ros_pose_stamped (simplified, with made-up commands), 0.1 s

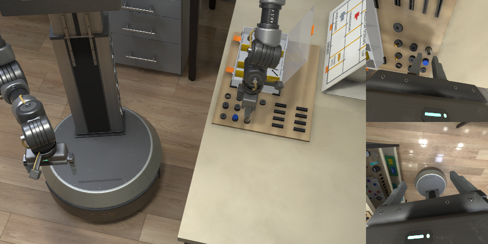R 519 -52 156, 0 0 -100, 0 -100 0, 110. L 278 574 71, 0 0 -100, 95 -30 0, 26. Base. Camera 1341 258 1554, -57 5 -82, 8 100 1
right_pose: {position: {x: 0.5194, y: -0.0524, z: 0.1563}, orientation: {x: 1.000, y: 0.000, z: 0.000, w: 0.000}}
right_gripper: {position: 0.1100}
left_pose: {position: {x: 0.2783, y: 0.5739, z: 0.0713}, orientation: {x: -0.806, y: -0.592, z: 0.001, w: 0.001}}
left_gripper: {position: 0.0264}
base: {forward: 0.0000, left: 0.0000, turn_left: 0.000}

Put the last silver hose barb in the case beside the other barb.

right_pose: {position: {x: 0.5190, y: -0.0523, z: 0.1565}, orientation: {x: 1.000, y: 0.000, z: 0.000, w: 0.000}}
left_pose: {position: {x: 0.2829, y: 0.5730, z: 0.0620}, orientation: {x: -0.806, y: -0.592, z: -0.001, w: 0.002}}
base: {forward: 0.0000, left: 0.0001, turn_left: 0.000}
